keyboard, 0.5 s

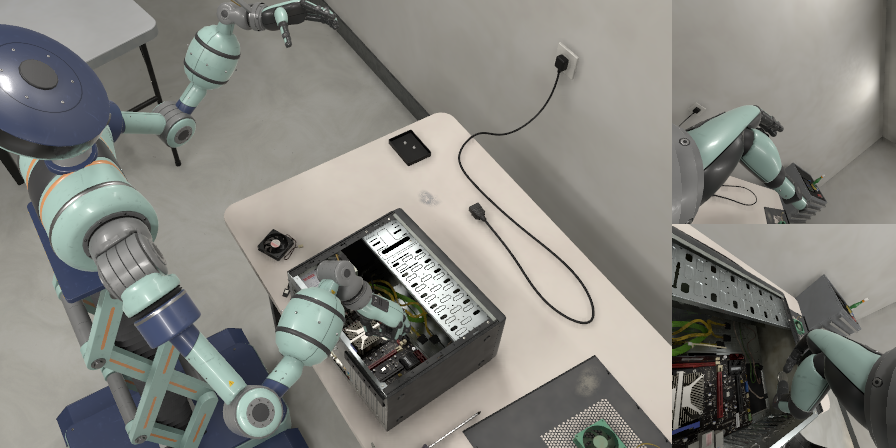R 49 1508 843, -2 97 -23, 99 -1 -13, 7, tips 18 31 107, 18 61 108, 6 45 65, -10 42 57. L -102 1123 1408, 52 -2 -85, -84 15 -52, 96, tips 15 12 123, 21 -106 124, 4 -106 125, -13 -107 122. Camera 2438, -3 79 61, 100 4 0

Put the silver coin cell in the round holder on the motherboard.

R> a3 f83 w3 k4 e2 j5 x7
